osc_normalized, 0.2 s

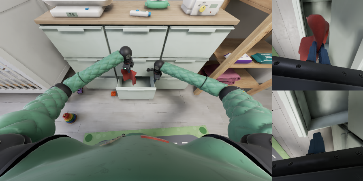R 735 -195 321, 4 0 -100, 100 -1 4, 0. L 732 60 461, 18 -4 -98, 94 -29 18, 8. Base. Head 0 56. Camera 131 -1 1045, 55 0 -83, 0 -100 0

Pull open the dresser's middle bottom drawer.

[0.001, -0.005, 0.000, 0.000, 0.000, 0.000, 1.00, 0.063, -0.060, -0.025, -0.010, -0.005, 0.100, 0.88, 0.000, 0.000, 0.000, 0.000, 0.000]
